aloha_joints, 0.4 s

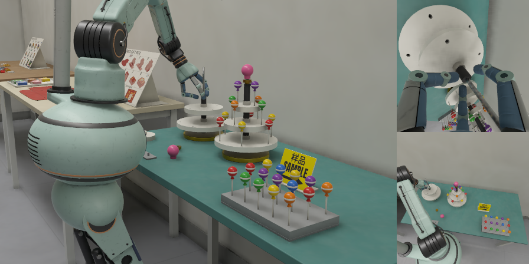R joints -42 50 84 132 -50 -57, 522 304 169, 39 -36 -85, 57 -63 53, 37, tips 0 -16 133, 28 16 147, -28 16 147. Torso joints 313. Base. Camera -503 -1315 499, 51 82 -24, 85 -53 0
[-0.734, 0.879, 1.458, 2.303, -0.881, -0.989, 0.26, 0.000, -0.016, 0.133, 0.028, 0.016, 0.147, -0.028, 0.016, 0.147, 0.313, 0.000, 0.000, 0.000]

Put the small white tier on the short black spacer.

[-0.769, 0.842, 1.465, 2.330, -0.920, -0.994, 0.31, 0.000, -0.028, 0.133, 0.027, 0.015, 0.132, -0.028, 0.016, 0.133, 0.313, 0.000, 0.000, 0.000]
